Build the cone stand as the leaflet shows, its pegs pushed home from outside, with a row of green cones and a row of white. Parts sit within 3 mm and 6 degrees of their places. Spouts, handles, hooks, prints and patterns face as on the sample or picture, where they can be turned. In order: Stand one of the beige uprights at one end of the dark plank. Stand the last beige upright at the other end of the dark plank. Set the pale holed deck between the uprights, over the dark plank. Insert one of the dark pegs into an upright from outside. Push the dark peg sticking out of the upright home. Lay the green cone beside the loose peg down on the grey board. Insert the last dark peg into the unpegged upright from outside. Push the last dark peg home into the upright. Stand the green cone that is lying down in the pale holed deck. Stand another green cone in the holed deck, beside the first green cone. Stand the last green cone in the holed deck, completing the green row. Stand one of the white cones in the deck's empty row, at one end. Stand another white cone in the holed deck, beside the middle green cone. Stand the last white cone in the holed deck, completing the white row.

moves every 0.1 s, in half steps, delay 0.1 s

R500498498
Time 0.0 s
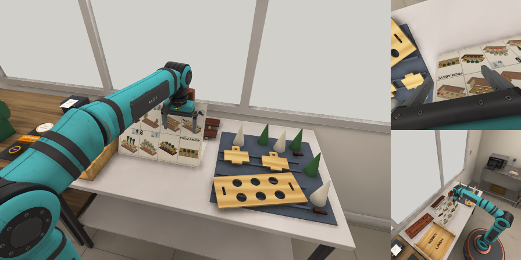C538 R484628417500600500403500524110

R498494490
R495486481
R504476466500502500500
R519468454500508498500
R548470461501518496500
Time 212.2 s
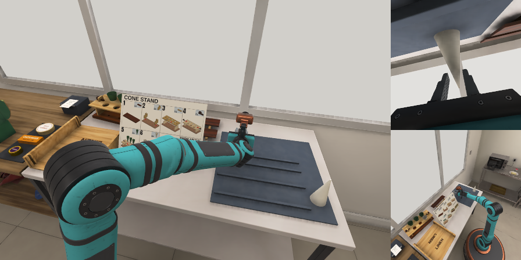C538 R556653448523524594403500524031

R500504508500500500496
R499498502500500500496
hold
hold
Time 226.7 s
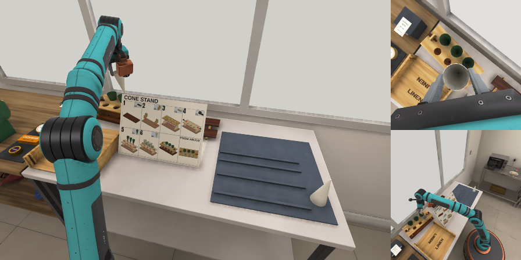C538 R398606500482594529580497560055

R417602510503504510500
R442580507502502507500
R466560502
R486534499
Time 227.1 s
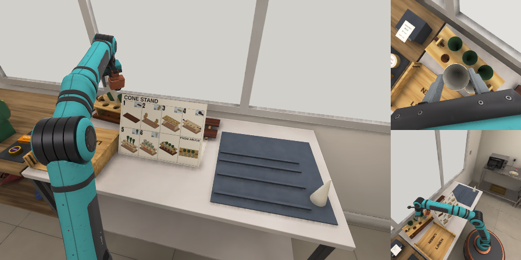C538 R388619502479593530581500558055

hold
hold
hold
hold
hold
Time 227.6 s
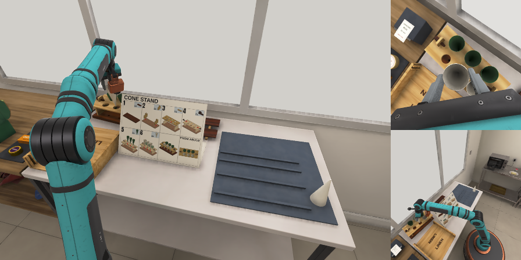C538 R387622502478593531581500558055

hold
hold
R504496498
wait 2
R502510497
R502524497
R504550498502500501500
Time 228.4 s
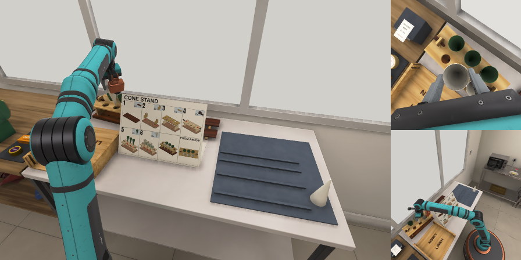C538 R387623502478593531581500558055

R504570498
R504584498
R502586497503502500500
R502574497
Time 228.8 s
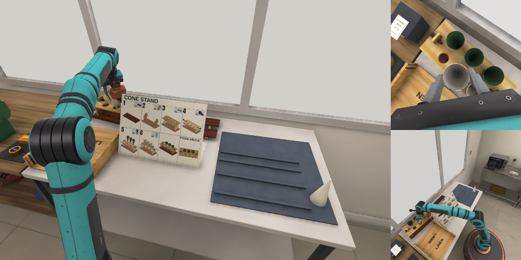C538 R387632502477592531581500558055

R502558497
R502540497500500500500
R502528497
R502516497
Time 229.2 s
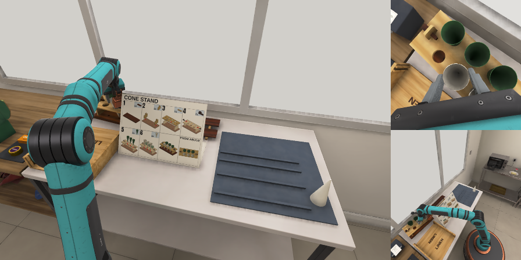C538 R387643502478592532582499558055

R502508497500500500510
R502502497500500500509
hold
hold
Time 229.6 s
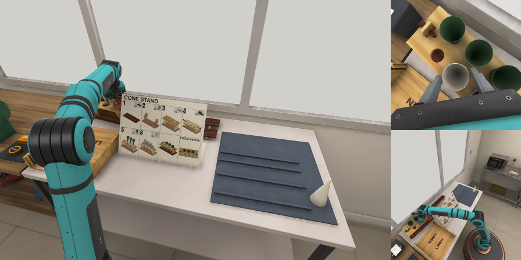C538 R388645502478592532582500558065

hold
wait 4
R501482498
R503462500
R513430507
